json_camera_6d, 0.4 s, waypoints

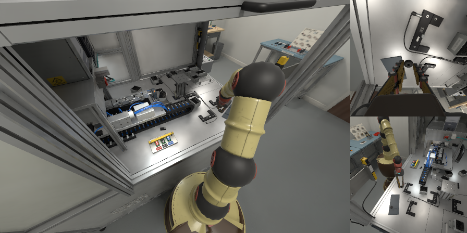R 375 -63 957, 24 29 93, -72 -59 37, 27. Base. Camera 800, 0 -66 -75
{"arm": {"position": [0.375, -0.063, 0.957], "rotation": [-0.653, 0.754, -0.070, -0.720, -0.588, 0.369], "gripper": 0.027}, "base": [0.000, 0.000, 0.000]}

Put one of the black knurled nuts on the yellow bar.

{"arm": {"position": [0.238, -0.020, 0.909], "rotation": [-0.522, 0.836, -0.167, -0.849, -0.493, 0.187], "gripper": 0.000}, "base": [0.000, 0.000, 0.000]}
